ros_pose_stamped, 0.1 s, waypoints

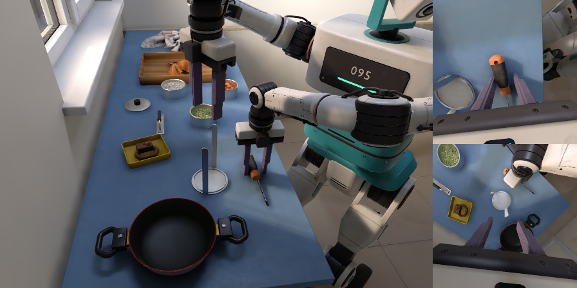R 461 -194 283, -1 0 -100, 6 100 0, 64. L 302 -154 13, 0 1 -100, -82 57 0, 46. Base. Camera 856 266 660, -53 -57 -63, -74 67 2
right_pose: {position: {x: 0.4607, y: -0.1943, z: 0.2829}, orientation: {x: -0.030, y: -1.000, z: 0.000, w: 0.003}}
right_gripper: {position: 0.0635}
left_pose: {position: {x: 0.3023, y: -0.1542, z: 0.0128}, orientation: {x: -0.466, y: 0.885, z: 0.002, w: 0.003}}
left_gripper: {position: 0.0457}
base: {forward: 0.0000, left: 0.0000, turn_left: 0.000}

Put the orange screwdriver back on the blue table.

right_pose: {position: {x: 0.4611, y: -0.1936, z: 0.2825}, orientation: {x: -0.038, y: -0.999, z: 0.000, w: 0.002}}
left_pose: {position: {x: 0.3029, y: -0.1537, z: 0.0137}, orientation: {x: -0.466, y: 0.885, z: 0.002, w: 0.003}}
left_gripper: {position: 0.0597}
base: {forward: -0.0001, left: 0.0000, turn_left: 0.000}
